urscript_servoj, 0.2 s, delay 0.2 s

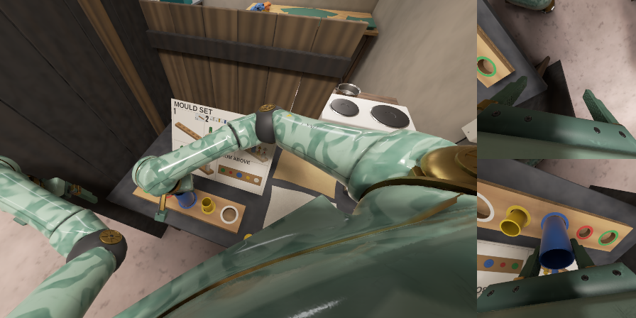R joints 71 5 -96 95 87 -109 145, 403 35 114, 24 -6 -97, 30 96 1, 53. L joints 44 -10 35 86 90 147 84, 496 355 131, 0 0 -100, 0 100 0, 110. Torso joints 380. Base. Head -28 55. Camera 115 -33 626, 50 -26 -82, -46 -89 0
servoj([1.2477, 0.0827, -1.6683, 1.6557, 1.5147, -1.8947, 2.5337]) # right
rq_move(132) # right
servoj([0.7691, -0.1784, 0.6130, 1.4952, 1.5696, 2.5621, 1.4705]) # left
rq_move(0) # left
set_torso([0.380])
set_base([0.000, 0.000, 0.0000])
set_head([-0.4832, 0.9644])

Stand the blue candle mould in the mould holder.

servoj([1.2285, 0.0794, -1.6699, 1.6252, 1.4823, -1.8682, 2.5027]) # right
rq_move(145) # right
set_base([0.000, 0.000, 0.0003])
